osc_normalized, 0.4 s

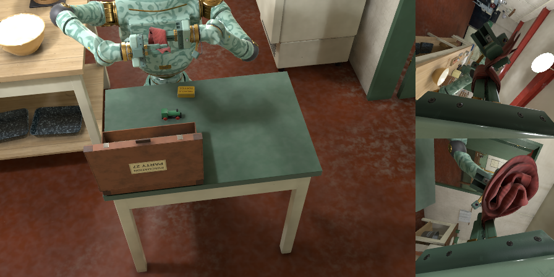R 555 13 479, 0 100 0, -46 0 89, 4. L 500 -9 488, 0 -100 0, 25 0 97, 4. Base. Camera 1883 31 1542, -64 6 -77, 12 99 -2

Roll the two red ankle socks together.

[-0.037, 0.005, -0.071, -0.002, 0.294, -0.002, 0.99, 0.001, 0.001, -0.001, 0.001, 0.391, 0.000, 1.00, 0.000, 0.000, 0.000]
